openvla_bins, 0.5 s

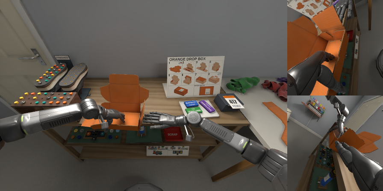R 82 198 671, -42 58 70, -88 -46 -15, 29, tips 56 104 74, 27 144 96, 5 152 104, -17 145 97, -40 122 85. L -171 179 661, -11 77 63, -75 35 -56, 96, tips 16 12 123, 21 -105 124, 4 -107 125, -12 -107 122, -28 -105 102. Base. Head 0 42. Camera 1408, 0 -73 -69

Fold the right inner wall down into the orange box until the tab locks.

121 90 114 129 107 112 81 128 128 128 128 128 129 128 128 127 128 128 128 128 128 128 128 128 129 128 128 128 255 127 129 128 128 128 128 129 129 128 128 128 128 128 128 128 128 128 128 128 128
